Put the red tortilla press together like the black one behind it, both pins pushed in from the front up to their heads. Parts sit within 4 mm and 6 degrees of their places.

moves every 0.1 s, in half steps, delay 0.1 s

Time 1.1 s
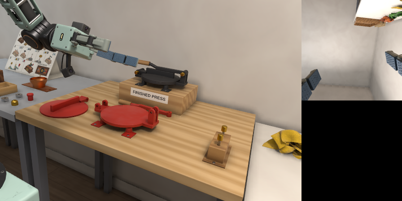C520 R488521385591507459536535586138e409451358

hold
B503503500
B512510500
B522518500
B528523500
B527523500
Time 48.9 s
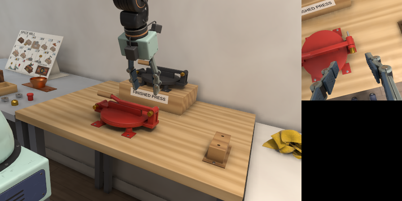C520 R502552429520591537589499455065e451435344

hold
hold
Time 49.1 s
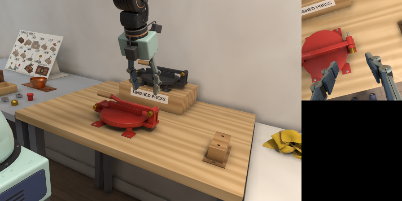C520 R502552429520591537589499455065e451435344

done
